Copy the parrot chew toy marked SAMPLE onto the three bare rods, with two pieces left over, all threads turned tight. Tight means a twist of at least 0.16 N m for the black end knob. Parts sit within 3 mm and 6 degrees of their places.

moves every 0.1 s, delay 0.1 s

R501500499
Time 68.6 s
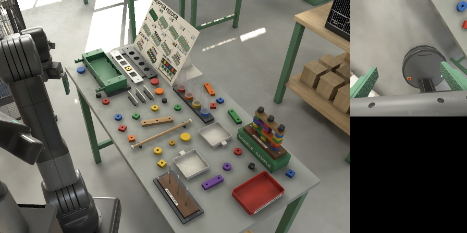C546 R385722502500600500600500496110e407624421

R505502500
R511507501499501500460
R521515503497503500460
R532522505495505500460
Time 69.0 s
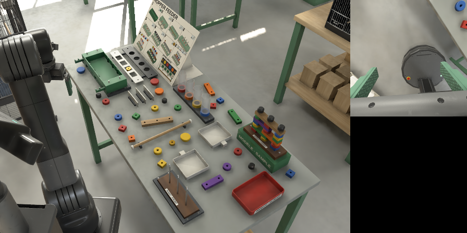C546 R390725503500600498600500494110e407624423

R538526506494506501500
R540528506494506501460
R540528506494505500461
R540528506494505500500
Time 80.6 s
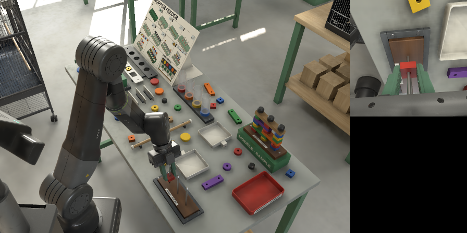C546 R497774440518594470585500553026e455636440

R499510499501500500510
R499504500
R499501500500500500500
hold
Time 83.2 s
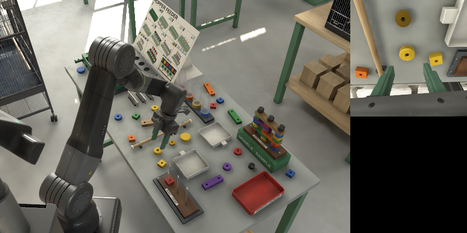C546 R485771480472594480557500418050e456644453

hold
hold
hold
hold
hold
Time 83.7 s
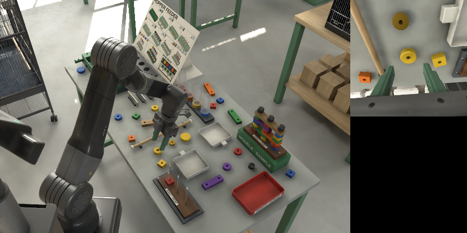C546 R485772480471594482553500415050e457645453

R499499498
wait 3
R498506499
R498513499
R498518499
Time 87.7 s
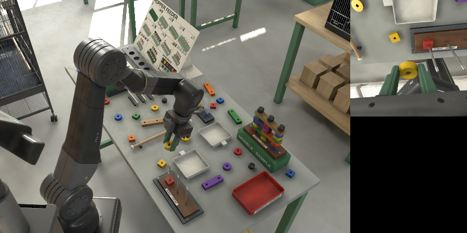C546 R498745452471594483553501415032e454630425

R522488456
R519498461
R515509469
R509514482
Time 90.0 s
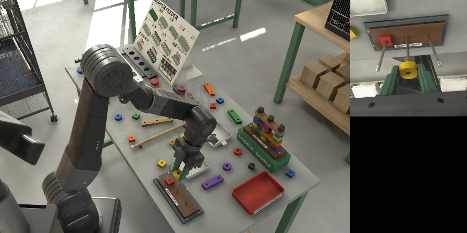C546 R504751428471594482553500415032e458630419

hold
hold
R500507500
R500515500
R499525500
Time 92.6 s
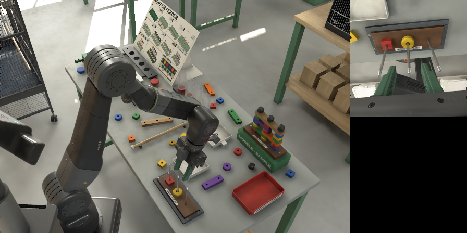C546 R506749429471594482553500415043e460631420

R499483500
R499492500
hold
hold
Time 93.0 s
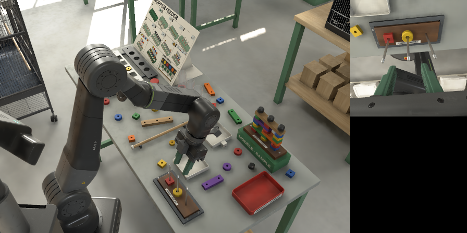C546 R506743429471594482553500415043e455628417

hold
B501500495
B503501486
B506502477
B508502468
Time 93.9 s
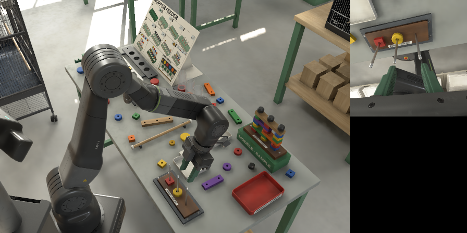C546 R512743420468594487538500408043e461628416

B517504431
B518504427
B519504424
B520504422
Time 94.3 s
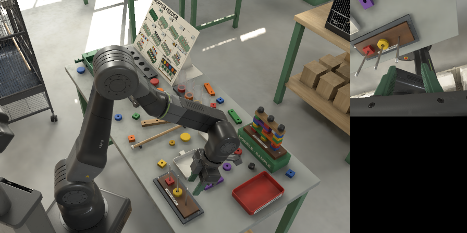C546 R517743408466594493520500402043e465629415

B520504420
B519504421
B519504423
B519504425
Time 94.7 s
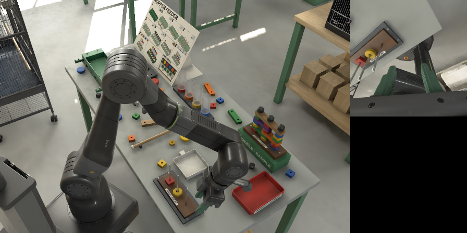C546 R520743391466594503493500400043e473629410

B518504429
B516504434
B514504440
B513503447
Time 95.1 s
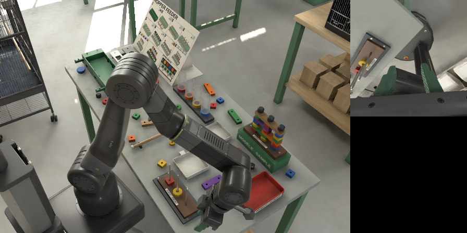C546 R519743377467594510472500404043e476629406

B511503455
B509502463
B507502472
B505501482
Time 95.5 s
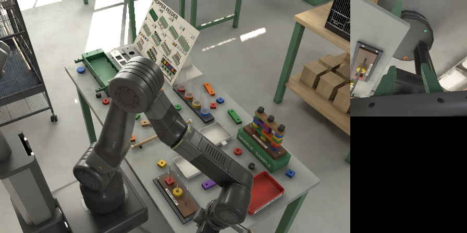C546 R517743368469594514460500409043e478629404

B502501491
hold
hold
hold
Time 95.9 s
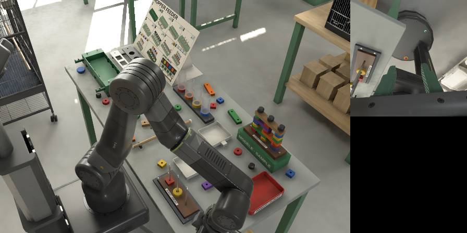C546 R516743367469594515457500410043e479628403

R507501508500501500500
R515503516
R526506526500502500500
R535508534500503500500
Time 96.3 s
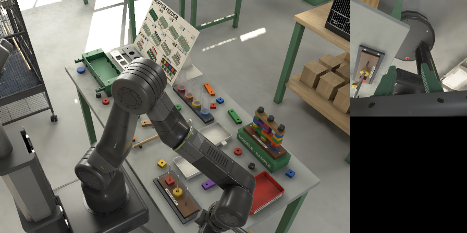C546 R521744372469594515456500410043e482630405

R539509537500504500500
R539508538500504500500
R538508538500504499500
R538509538500504499500
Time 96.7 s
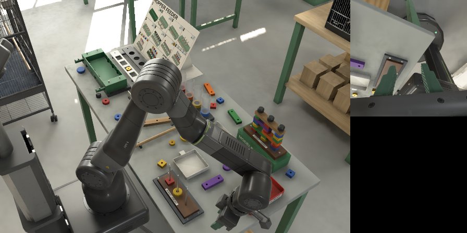C546 R538748388469594516451499413043e493634410

R539509538501504499500
R539509538501504499500
R539508538500504500500
R539508538500504500500
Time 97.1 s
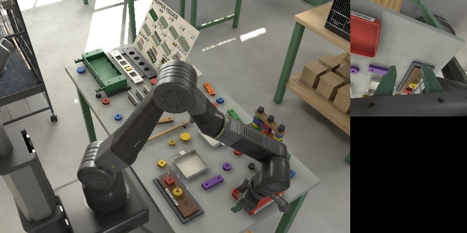C546 R556752404471594518446500416043e505641417

R539509537501504499500
R538508537501503499500
R538508537500504499500
R538508537500504499500
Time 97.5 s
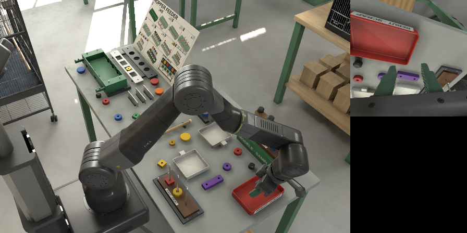C546 R574756420472594520442500419043e516650424

R538508537500504499500
R539509537500504500500
R539509537501504500500
R539508537501503499500
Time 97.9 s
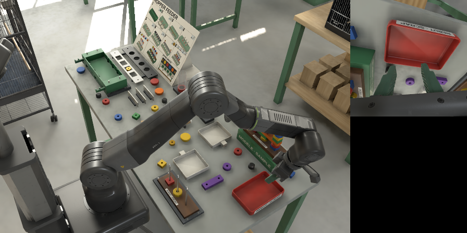C546 R592760437472594521437499422043e527664432

R538508537500503499500
R537510537500504499500
R533515532501504499500
R526520525501504499500
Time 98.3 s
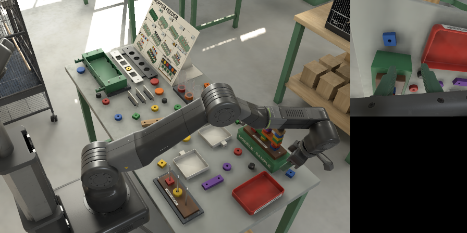C546 R607764451474594522434499425043e534677438

R514520514
R504515505500502500500
R500507500
hold
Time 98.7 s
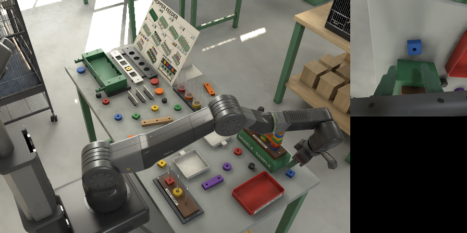C546 R615772458475594524430499428043e540691442

hold
R499499500
R499500499
R499504493
R499509488
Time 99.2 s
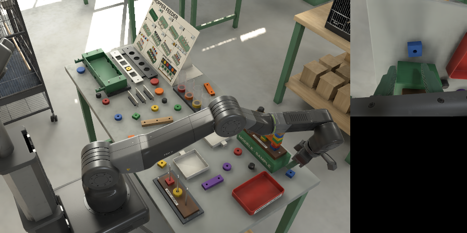C546 R615773458475594524430500428043e540692441

R499515488500501499500
R499518491
R499516496
R499512499
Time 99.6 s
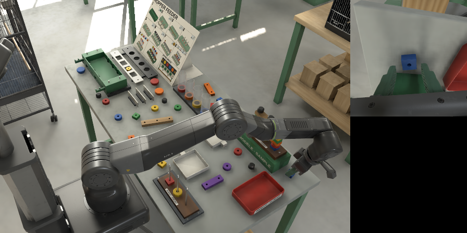C546 R615780453476594524430500429043e542694439

R498507500500500500500
hold
hold
R499498500500500500460
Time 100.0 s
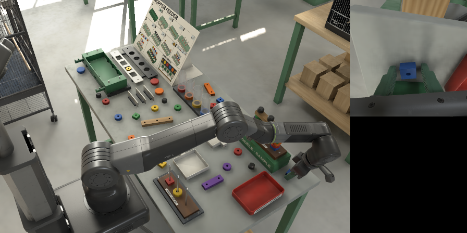C546 R615783453475594524430500429043e542695439

R499499501500500500460
R499499501500500500460
R499499500500500500472
hold
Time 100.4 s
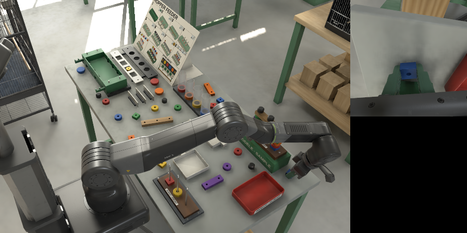C546 R615783453475594524430500429026e542695439

hold
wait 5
R498498500
hold
hold
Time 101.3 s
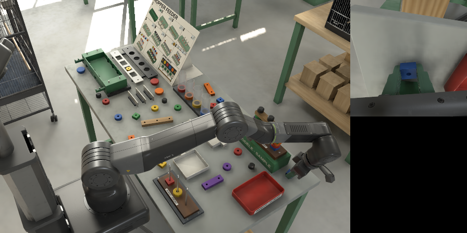C546 R615783453475594524430500429026e542695439

hold
R499489500
R498477500
R493463498500502499500
R485455494500503500500
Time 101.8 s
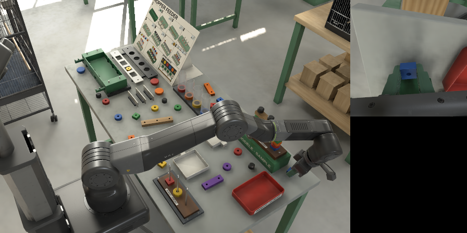C546 R615778452475594524430500429026e541692439

R473457489500503500500
R463467484500503500500
R456478481500503501500
R452486479500502501500
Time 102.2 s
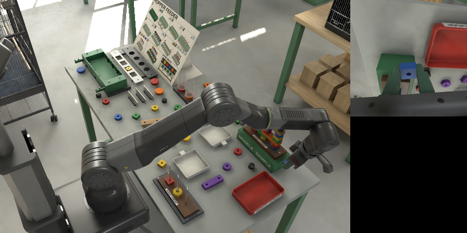C546 R602760447478594526426501433026e528665434

R451491478499502500500
R450491478499502500500
R450491479500502501500
R450491478500503501500
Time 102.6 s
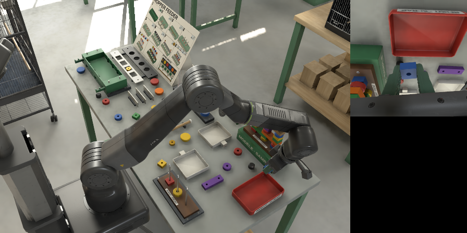C546 R583757439478594526424501435026e517652430

R451492478
R451491479499502500500
R450491478499503500500
R450491478
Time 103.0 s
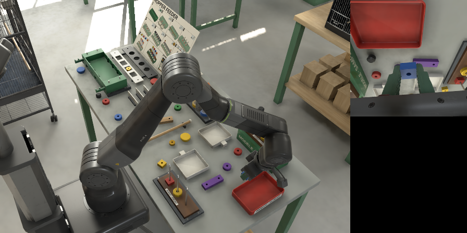C546 R562753429479594527421500438026e502639425

R451492478500502501500
R451492478500503501500
R451491478
R451491479500502500500
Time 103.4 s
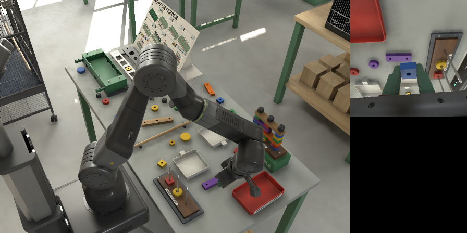C546 R540750419480594528419500442026e486630420

R454492480500502500500
R459493482499502501500
R471495488
R483497493500501501500
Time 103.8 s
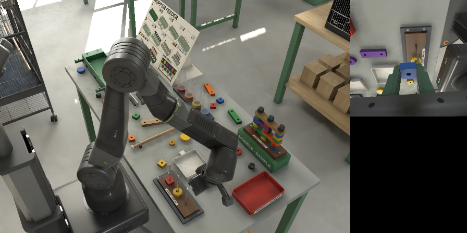C546 R520746411481594529417501444026e470624418

R492499497
R498499499500500500500
hold
R500500501
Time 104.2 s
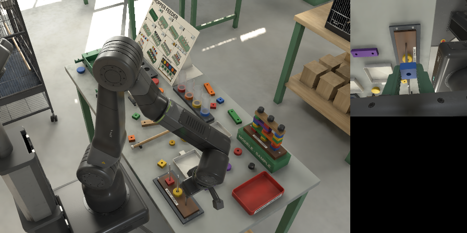C546 R515746409481594529416500445026e467623417

R499500502
R498501506500498500500
R497502509500497500500
R496504509500498500500
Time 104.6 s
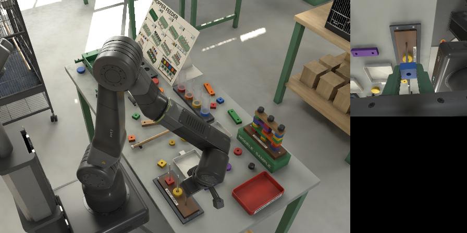C546 R515746410480594528418500443026e467623418

R497506508500498500500
R498508505
R499507502
R500506500
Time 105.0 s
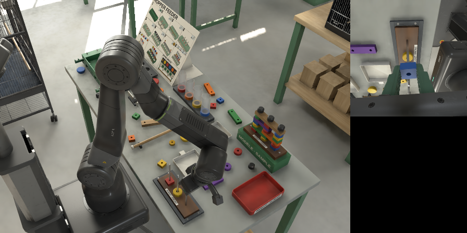C546 R514749413479594528419500442026e468624419

R500505500
hold
hold
R500499500499501499500
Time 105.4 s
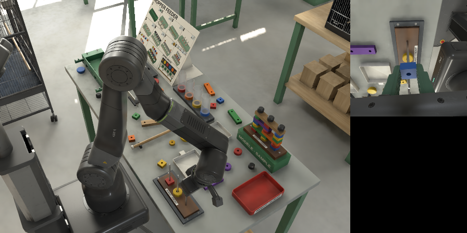C546 R514750413479594529419500442026e470624418

R500495499
R501491496500502500500
R502490492500503500500
R502492491
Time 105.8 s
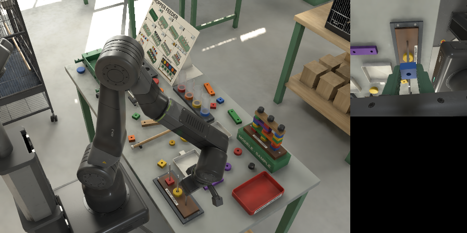C546 R514747411481594529417500444026e468624418

R501495493500501500500
R501498496
hold
hold
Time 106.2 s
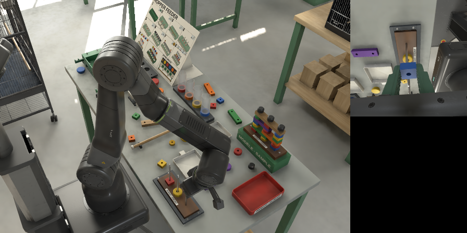C546 R515746409481594529416500445026e467623417

hold
hold
hold
R500500501
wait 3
R497502507500498500500
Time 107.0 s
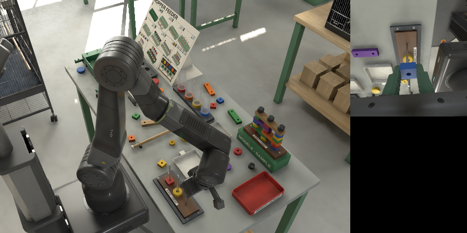C546 R515746409481594529417500445026e467623417

R494504513500496500500
R495506511
R497508505
R499509501
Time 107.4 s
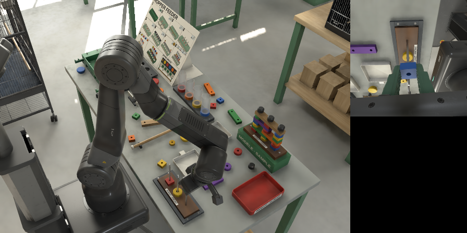C546 R514749413480594528419500442026e468624418

R500507500
hold
R499503501
hold
hold
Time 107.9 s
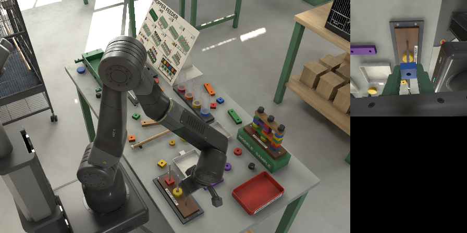C546 R514750413480594529419500442026e470624418

R500498501499501500500
R499494502499503500500
R495493506500504499500
R493496510500504499500
R494501509500503500500
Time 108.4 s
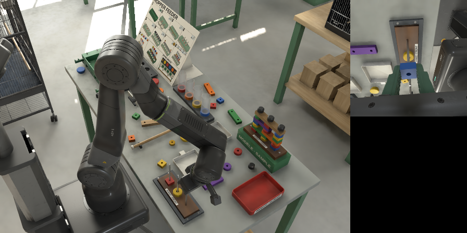C546 R513748414482594529416500446026e465623419

R497505504
R500506501
R500506500
hold
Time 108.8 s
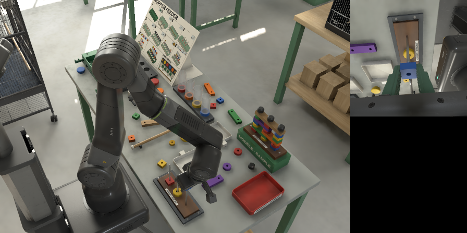C546 R512750416482594529415500447026e467623419

hold
hold
R499507501
R499516501
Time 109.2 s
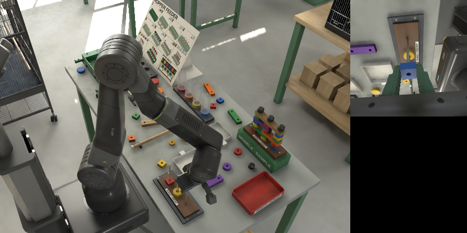C546 R512752416482594529415500447026e468624419

R500525500
R500532500
R500536500
R499535501
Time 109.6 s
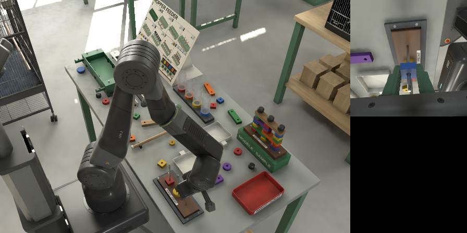C546 R512765416482594530415500447026e482628418

R499531500
R499526500
R499518500
R499510500499500500510
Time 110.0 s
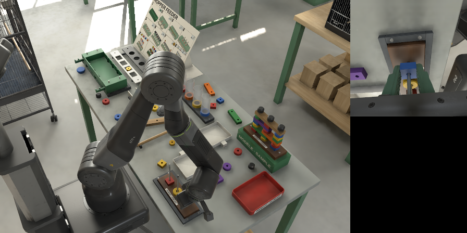C546 R512777416482594530415500447026e495635417

R499504501
R499501501
hold
hold
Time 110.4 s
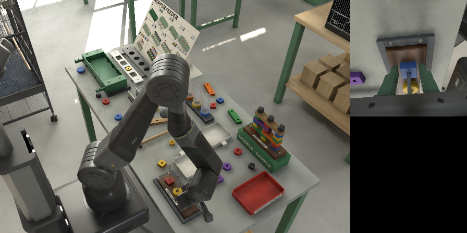C546 R512778416482594529415500447036e496635417

hold
R502490498
R503480495
R502468495
R502458498500498500500
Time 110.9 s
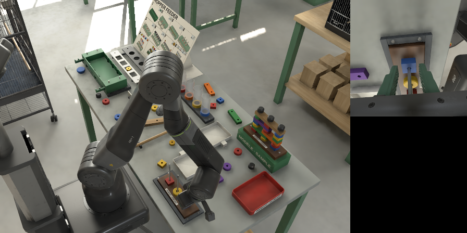C546 R513772415482594529415500447036e492633417

R502451504500493500500
R504451512500487500500
R510460525500484500500
R516471537501483501540
